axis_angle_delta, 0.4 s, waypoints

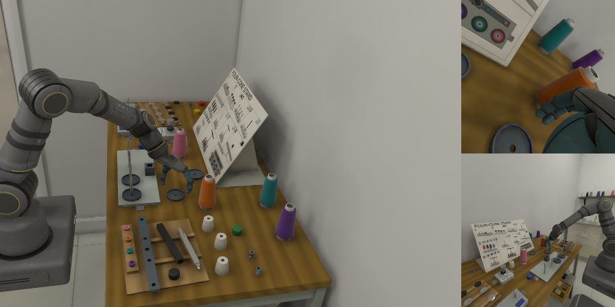R 473 130 42, 0 0 -100, 87 -50 0, 70, tips 13 -2 104, 17 81 106, 4 81 105. Base. Camera 314 -892 780, 26 82 -51, 97 -24 10

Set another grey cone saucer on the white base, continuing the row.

position: 0.0 0.2 -2.9; gripper: 7.1; thumb: 0.0 0.0 0.0; index: 0.0 0.0 0.0; middle: 0.0 0.0 0.0
base: 0.0 0.0 0.0
